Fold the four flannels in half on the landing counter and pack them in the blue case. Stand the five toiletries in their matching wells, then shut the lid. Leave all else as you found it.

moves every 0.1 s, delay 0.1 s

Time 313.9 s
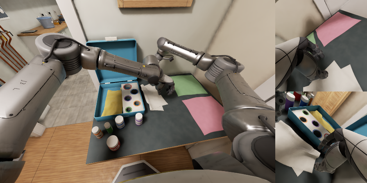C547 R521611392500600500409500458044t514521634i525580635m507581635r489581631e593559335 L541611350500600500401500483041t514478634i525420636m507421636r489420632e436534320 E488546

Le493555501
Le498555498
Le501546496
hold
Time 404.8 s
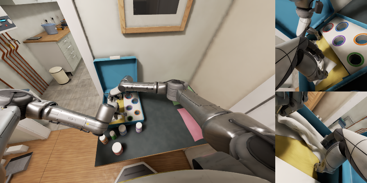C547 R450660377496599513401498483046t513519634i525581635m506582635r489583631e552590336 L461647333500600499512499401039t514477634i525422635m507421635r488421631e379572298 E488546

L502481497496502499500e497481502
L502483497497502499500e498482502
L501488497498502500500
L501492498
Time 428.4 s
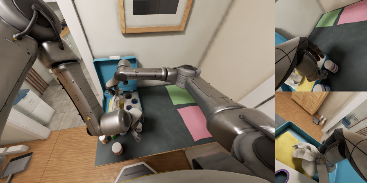C547 R456626362507600507402508484000t516538635i526554635m507554636r489551632e561572342 L497626305500600500449500414039t514477634i525422635m507421635r488420631e433512314 E488546

R528492504500500502500t503526490 L513499496500503500500
R532492505500500502500t503526490 L513499497500502500500e510499500
R535493506500500502500t503526490 L514499497500502499500e509499500
R537495506499500502500t503526490e531494493 L513499498500502499500e509499499
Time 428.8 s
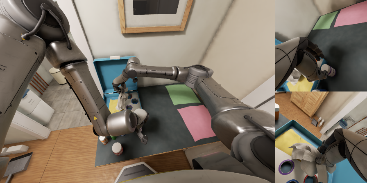C547 R469622365503600507401504484000t516538635i526554635m507554636r489551632e575571339 L503626304499600500445500416039t514477634i525422635m507421635r488420631e438512314 E488546

R537496506500500502500t503526490 L512499499500502500500e509499499
R535497506500500502500t503526490 L511499499500502500500
R533498505t503526490 L511499499500502500500
R532498505499500500500t503526490 L510500501
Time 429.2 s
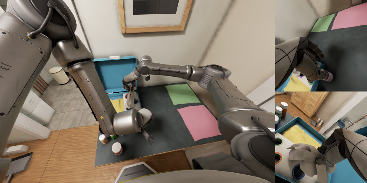C547 R485621368499600507401500484000t516538635i526554635m507554636r489551632e589569335 L509625304500600500443500418039t514477634i525422635m507421635r488420631e443511314 E488546

R531499504498500500500t503526490 L510500502
R530500504t503526490 L510500501
R530499505498500499500t503526490 L510501501
R530499505498500499500t503526490 L510501502
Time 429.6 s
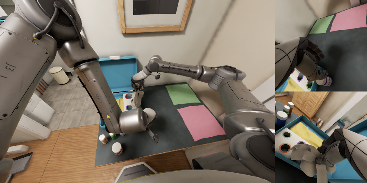C547 R499621370498600505401499484000t516538635i526554635m507555636r489551632e600567330 L514626305499600500442499419039t514477634i525422635m507421635r488420631e447511314 E488546

R531499504498500499500t503526490 L509501502
R531499504498500499500t503525490 L509501503e499510504
R530498504498500499500t503526490 L509502503e497513505
R527499504t503525490 L507502503
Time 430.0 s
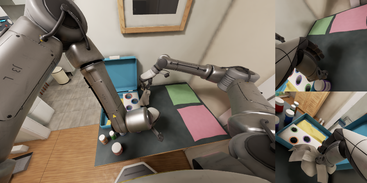C547 R513621373499600502401499484000t516538635i526554635m507555636r489551632e607566326 L518627306499600500442499419039t514477634i525422635m507421635r488420631e449513315 E488546

R524499504499500499500t503525490 L506502503
R519499502t503525490e506496496 L505501502
R514499501499500500500t503525490e503497498 L503501501
R506499500t503525490e500500500 L501500500
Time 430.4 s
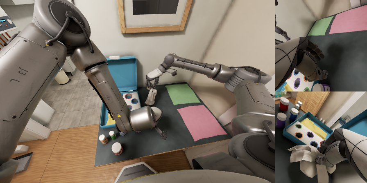C547 R524621375499600501401499484000t516538635i526554635m507555636r489551632e612564322 L521628308499600500442499419039t514477634i525422635m507421635r488420631e450516315 E488546

R501499499t503525491e498500502
R499499499500500499500t503525491 L499499499
Rt503526490
Rt503526490
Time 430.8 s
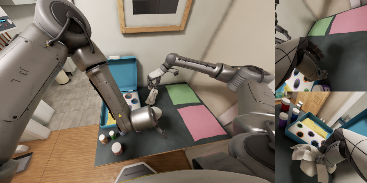C547 R526620375499600500401499484000t516538635i526554635m507555636r489551632e613563322 L522628308499600500442500419039t514477634i525422635m507421635r488420631e450516315 E488546

Rt503525490
R499499498t503525490
R498499498t503526490 L498499498
Rt503525490
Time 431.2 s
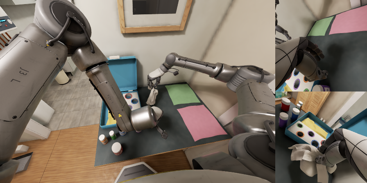C547 R526621375500600500401499484000t516538635i526554635m507555636r489551632e613563322 L522628308499600500442500419039t514477634i525422635m507421635r488420631e450516315 E488546

Rt503525490
Rt503525490 L499500499
Rt503525491
Rt503525491
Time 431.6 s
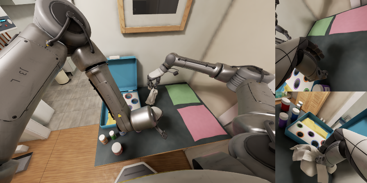C547 R526621375500600500401500484000t516538635i526554635m507554636r489551632e613563322 L522628308500600500442500419039t514477634i525422635m507421635r488420631e450516315 E488546

Rt503525490
Rt503526490
Rt503526490
Rt503525490
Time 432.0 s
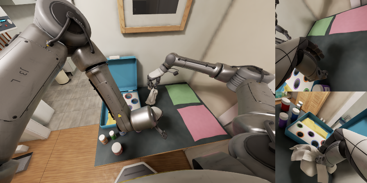C547 R526621375500600500401499484000t516538635i526554635m507555636r489551632e613563322 L522628308499600500442500419039t514477634i525422635m507421635r488420631e450516315 E488546

R500499498t503525490 L499499499500501500500
R502499496t503525490 L498498499
R505500493t503525490 L498497499500502500500
R509502491t503525491 L497497499500504499500
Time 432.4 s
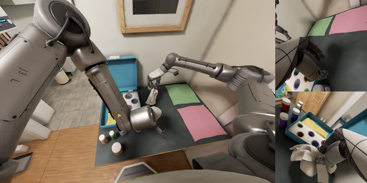C547 R526621374500600500401500484000t516538635i526554635m507554636r489551632e613562321 L521628308499600500441499419039t514477634i525422635m507421635r488420631e449516315 E488546

R511504489t503525491 L496496500500505499500
R512506487t503525490 L495496502500505500500
R514508487t503526490 L495496503501505500500
R513509488t503526490 L495496504500506500500
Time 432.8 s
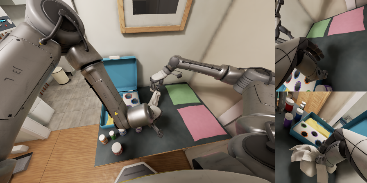C547 R531623370500600500401500484000t516538635i526554635m507555636r489551632e618562317 L520627309500600500436500423039t514477634i525422635m507421635r488420631e445515315 E488546

R512510489t503525490 L496497504500507500500
R511511489t503525490 L495498505500507499500
R510512490t503525490 L495499506500507499500
R508514491500499499500t503525490 L495499508500508500500e488499500
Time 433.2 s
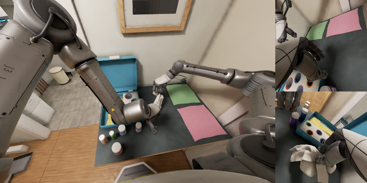C547 R537628366499600500401499484000t516538635i526554635m507555636r489551632e623563313 L518626311500600500428500430039t514477634i525422635m507421635r488420631e439514316 E488546

R508517491t503525491 L495499509500509500500e489498499
R508518492500500500500t503525491 L495499511500509500500
R507518493t503525491 L495500512500509500500
R507516496t503526490 L496499513500509500500
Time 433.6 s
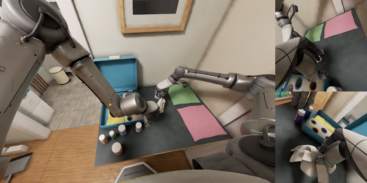C547 R541635362500600500401500483000t516538635i526554635m507555636r489551632e625565309 L517626316500600500420500440039t514477634i525422635m507421635r488420631e434514315 E488546

R506515499t503526490 L496499514500509500500
R506514503t503525490 L497500516500509500500
R506514507t503525490 L498501518500508499500
R505513510t503525490 L499502520500508499500
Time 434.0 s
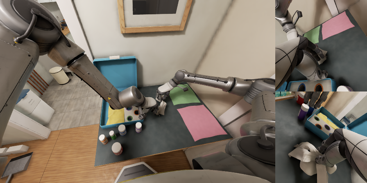C547 R544643362500600500401500483000t516538635i526554635m507555636r489551632e625568308 L515626323500600500412500452039t514477634i525422635m507421635r488420631e429515315 E488546

R505512512t503525490 L499503520500508500500
R506511512t503525490 L500503520500507500500
R506510511t503525490 L501503520500507500500
R507510511t503525491e492507506 L501504519500508500500
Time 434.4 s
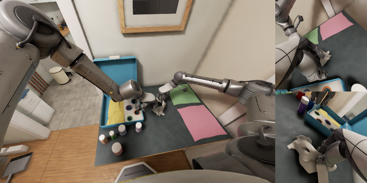C547 R547649368500600500401500483000t516538635i525554635m507554636r489551632e623572310 L515627332500600500407500463039t514477634i525422635m507421635r488420631e427518316 E488546

R507511510t503525491e492507506 L500504518500508499500
R507510509t503525490e492507506 L501504518501507499500
R507509509500500500500t503526490e493507504 L501504518501507500500
R507508507t503526490 L502504515500506500500
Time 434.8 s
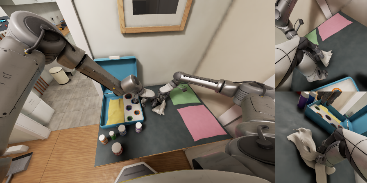C547 R550654373500600500401500483000t516538635i526554635m507555636r489551632e620575312 L516630341500600500403500474039t514477634i525422635m507421635r488420631e427523317 E488546

R506507505t503525490 L502504513500505500500
R505505504t503525490 L501503509500504500500
R503503503t503525490 L500501505501503500500
Rt503525490
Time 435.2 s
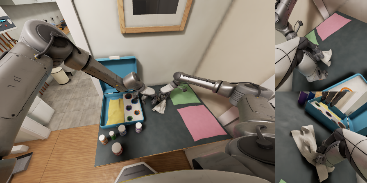C547 R553658376499600499401499483000t516538635i525554635m507555636r489551632e618578312 L517632347500600499402500483039t514477634i525422635m507421635r488420631e429527318 E488546

Rt503525490 L499499499
Rt503525491 L499499499
Rt503525491
R499499499500500501500t503526490
R500501499500500502500t503526490
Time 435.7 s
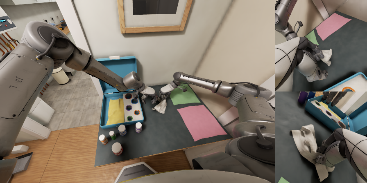C547 R554658376499600499401499483000t516538635i525554635m507555636r489551632e618578313 L517632348500600500401500484039t514477634i525422635m507421635r488420631e430528319 E488546

R500504499500500503500t503525490
R500505498500500503500t503525490
R500505498500500503500t503526490
Rt503525491
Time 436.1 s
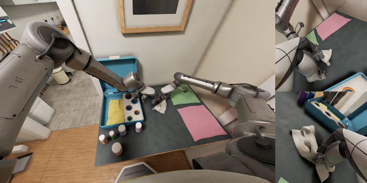C547 R554660376495600499402495483000t516538635i525554635m507555636r489551632e618580312 L517632348500600500401500484039t514477634i525422635m507421635r488420631e430527319 E488546

Rt503525491
Rt503525491
Rt503525490
Rt503525490
R499501499t503525490
Rt503525490
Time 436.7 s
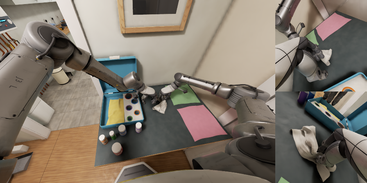C547 R554660376494600499402494483000t516538635i526554635m507555637r489551632e618581312 L517632348500600500401500484039t514477634i525422635m507421635r488420631e430528319 E488546

R499501498t503525491
Rt503525491m499490495
R499501498t503525491
Rt503525490
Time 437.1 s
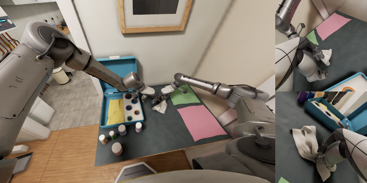C547 R554661376494600499402494483000t516538635i526554635m507555637r489551632e618581312 L517632348500600500401500484039t514477634i525422635m507421635r488420631e430527319 E488546

R500501498t503525490
R500501498t503525490
Rt503525491
Rt503525491
Rt503525491
Rt503525490
Rt503524491i497490495m499491495r500501500
R501501499t501512495i499501499m500502498r500510501
R502501499t498492499i500518501m500518499r500527502
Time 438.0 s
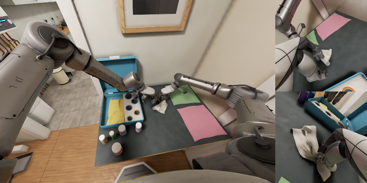C547 R554661376494600499402494483000t516538635i525554635m507555637r489551632e618581312 L517632348500600500401500484039t514477634i525422635m507421635r488420631e430528319 E488546

R503500499t497481500i500527501m499522500r500524500
R503499499500500499500t496477500i499524499m499518499
R503499499t497481500i499511499m500512500r500508498
R502499500t499494500m500506500
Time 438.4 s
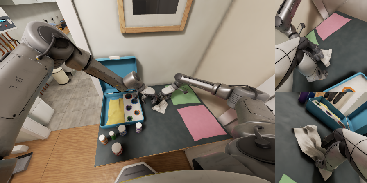C547 R555662377494600499402494483038t514524634i525580636m506576636r489577632e618581312 L517632348500600500401500484039t514477634i525422635m507421635r488420631e430527319 E488546

R503498500t500501500m500503500
R503499499
R503500499r500501500
R502501500500500499500t500501500
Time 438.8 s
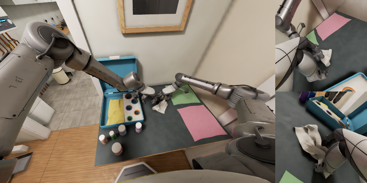C547 R557662377495600499402495483047t513519634i524582635m506582635r489582631e618581311 L517632348500600500401500484039t514477634i525422635m507421635r488420631e430527319 E488546

R503502500
R503501499
R503501499
R504502499t499496501
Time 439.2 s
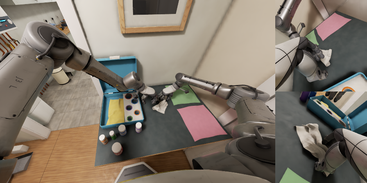C547 R558662377496600499402495483043t514523634i524582635m506582635r489582631e618581312 L517632348500600500401500484039t514477634i525422635m507421635r488420631e430528319 E488546

R504502499
R504502499500500499500t499493501
Rt498490501
Rt498489501
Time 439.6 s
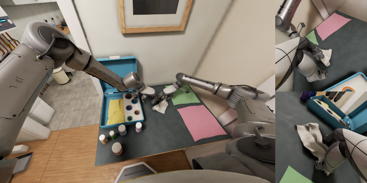C547 R559662378496600499402496483040t515526633i524582635m506582635r489582631e618581312 L517632348500600500401500484039t514477634i525422635m507421635r488420631e430528319 E488546

Rt498488501
Rt498487501
R500498499t498487501
R501496499t498487501
R502493499t499495500
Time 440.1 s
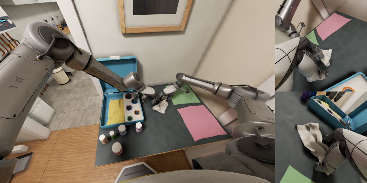C547 R560662378497600499402497483049t513517634i524582635m506582635r489582631e619581312 L517632348500600500401500484039t514477634i525422635m507421635r488420631e430528319 E488546

R502487499t501505500
R501481499500501499500t501508500
R499478499501501498500
R499476501
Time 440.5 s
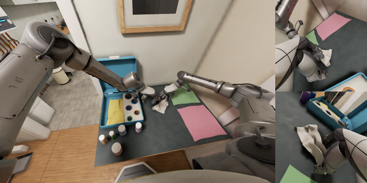C547 R560657378497600499401497484049t513516634i524582635m506582635r489582631e620578311 L517632348500600500401500484039t514477634i525422635m507421635r488420631e429527319 E488546

R498476503
R497477505
R496477507500500499500
R495478509
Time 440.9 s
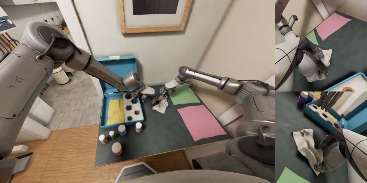C547 R560648379498600500401498484047t513519635i524582635m506582635r489582631e621573311 L517632348500600500401500484039t514477634i525422635m507421635r488420631e429527319 E488546

R494481508e491493512
R494484508500500499500
R495488506
R496491503
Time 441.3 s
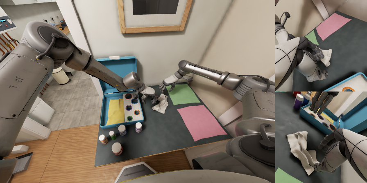C547 R558640384499600500401499484047t513519635i524582635m506582635r489582631e619569314 L517632348500600500401500484039t514477634i525422635m507421635r488420631e429527319 E488546

R498495501
hold
hold
hold
Le496508501
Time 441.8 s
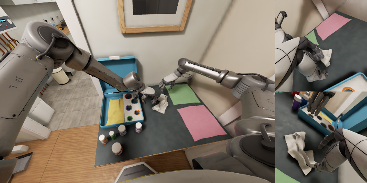C547 R557638385500600500401500484047t513519635i524582635m506582635r489582631e618569315 L517632348500600500401500484039t514477634i525422635m507421635r488420631e429527319 E488546

Le494514502
Le492515502
L499499499e492516502
Le491519502
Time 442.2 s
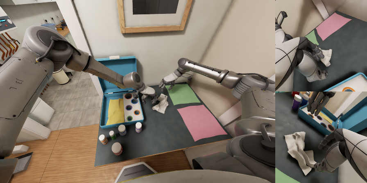C547 R557637385500600500401500484047t513519635i524582635m506582635r489582631e618569315 L517632348500600501401500484039t514477634i525422635m507421635r488420631e427531319 E488546

Le491523502
Le489523501
Le487526500
Le488530500
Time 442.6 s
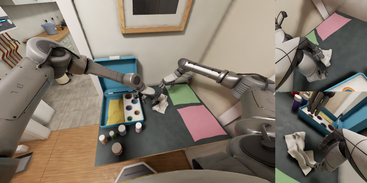C547 R557638385500600500401500484047t513519635i524582635m506582635r489582631e618569315 L517632348500600500401500484039t514477634i525422635m507421635r488420631e423538319 E488546

Re496499504 Le487536499
Le487540497
Le487545495
Le492547494
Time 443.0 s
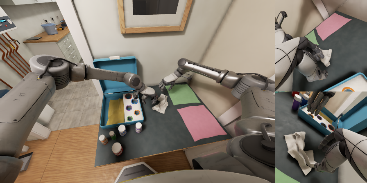C547 R557638385500600500401500484047t513519635i524582635m506582635r489582631e618569316 L517632348500600500401500484039t514477634i525422635m507421635r488420631e417552319 E488546

Le495549492
Le498547490
Le502533493
L499499498500500500500
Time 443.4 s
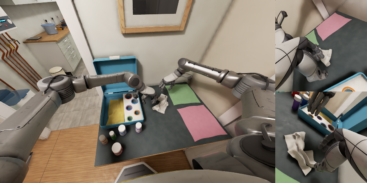C547 R557638385500600500401500484047t513519635i524582635m506582635r489582631e618568315 L517632348500600500401500484039t514477634i525422635m507421635r488420631e413572315 E488546

hold
L500499499
hold
R500499499500499500500t501503500i500497500m500497500r500497500
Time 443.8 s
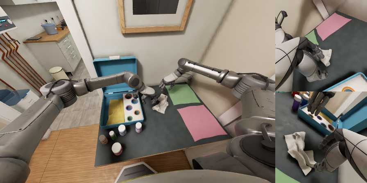C547 R557638385500600500401500484047t513519635i524582635m506582635r489582631e618568315 L517632348500600500401500484039t514477634i525422635m507421635r488420631e413575315 E488546

R500500498500497500500t501506500i500495500m500495500r500495500
R500502498500494500500i500495500m500495500r500495500
R501504498500491500500t501505500i500495500m500495500r500496500
R501505498500488500500t500505499i500497500m500499500
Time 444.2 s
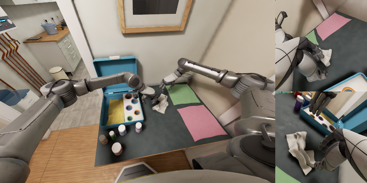C547 R558638385500600500402500479037t514524635i524577635m506578635r489578631e617569316 L517632348500600500401500484039t514477634i525422635m507421635r488420631e413575315 E488546

R502506497500486500500t500501500i501500500r500499500
R502507497500485500500i501500500m500499500r500499500
R502507498500485500500t500499500
R502507498500484499500i500499500
